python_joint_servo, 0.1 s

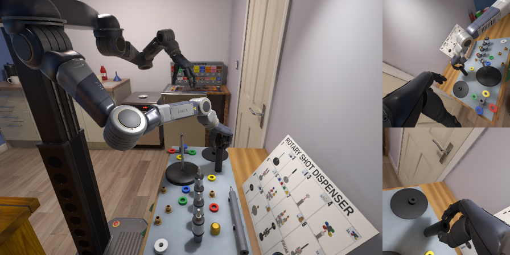R joints 17 52 -78 67 35 -50 25, 585 1 136, 0 -1 -100, 88 48 0, 28, tips 15 24 125, 24 65 126, 6 68 126, -10 40 66, -21 39 60. L joints 72 72 -71 122 77 -79 11, 412 201 374, 0 0 -100, -82 57 0, 96, tips 15 12 123, 24 -105 124, 6 -106 125, -10 -40 66, -22 -39 59. Torso joints 789. Base. Camera 485 -734 565, -3 91 -42, 100 4 0
right.servo_j([0.302, 0.905, -1.368, 1.167, 0.618, -0.869, 0.437])
right.gripper.move(0.028)
right.move_thumb(0.015, 0.024, 0.125)
right.move_index(0.024, 0.065, 0.126)
right.move_middle(0.006, 0.068, 0.126)
right.move_ring(-0.010, 0.040, 0.066)
right.move_little(-0.021, 0.039, 0.060)
left.servo_j([1.251, 1.265, -1.236, 2.136, 1.344, -1.378, 0.192])
left.gripper.move(0.096)
left.move_thumb(0.015, 0.012, 0.123)
left.move_index(0.024, -0.105, 0.124)
left.move_middle(0.006, -0.106, 0.125)
left.move_ring(-0.010, -0.040, 0.066)
left.move_little(-0.022, -0.039, 0.059)
torso.move(0.789)
base.move(0.000, 0.000, 0.000)

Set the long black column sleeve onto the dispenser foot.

right.gripper.move(0.016)
right.move_thumb(0.016, 0.036, 0.122)
right.move_index(0.023, 0.062, 0.124)
right.move_middle(0.006, 0.062, 0.123)
right.move_ring(-0.010, 0.040, 0.064)
right.move_little(-0.021, 0.039, 0.058)
left.move_index(0.024, -0.106, 0.124)
left.move_ring(-0.010, -0.040, 0.067)
left.move_little(-0.021, -0.039, 0.059)
